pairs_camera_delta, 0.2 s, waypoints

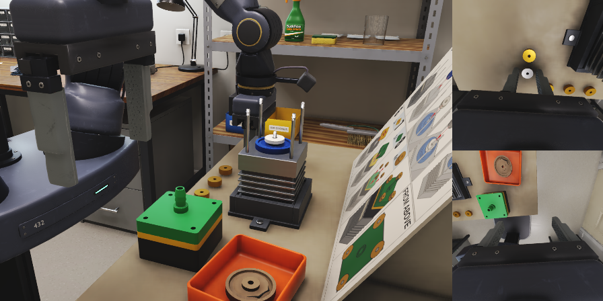R -104 -4 347, 0 93 37, -36 34 -87, 96. L 51 11 735, 0 93 37, -36 34 -87, 34. Camera 301, 0 -93 -37

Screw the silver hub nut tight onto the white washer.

R: position x=+0 y=+0 z=+0 | L: position x=+0 y=+4 z=+2 rotation rx=+0.1 ry=+0.0 rz=+0.0 grip=-34
